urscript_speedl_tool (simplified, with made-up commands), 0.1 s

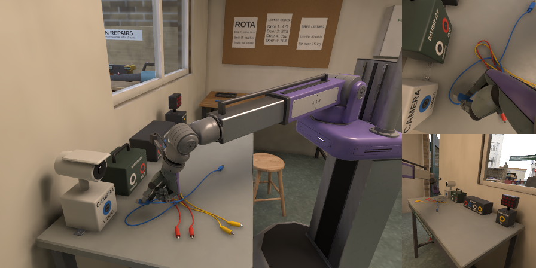R -150 444 571, -65 63 -43, 28 72 64, 0, tips 18 38 122, 16 60 122, 7 33 70, -8 29 64, -17 31 57. Base. Camera 514, 1 37 93, 100 -3 0

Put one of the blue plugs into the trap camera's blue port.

speedl(in_tool([-0.003, -0.013, 0.035, 0.76, -0.09, 0.41]), a=5)
rq_move(255)
set_thumb([-0.023, 0.015, -0.001])
set_index([-0.002, -0.010, -0.001])
set_middle([0.000, 0.000, 0.000])
set_ring([0.000, 0.000, 0.000])
set_little([0.000, 0.000, 0.000])
set_base([0.000, 0.000, 0.00])
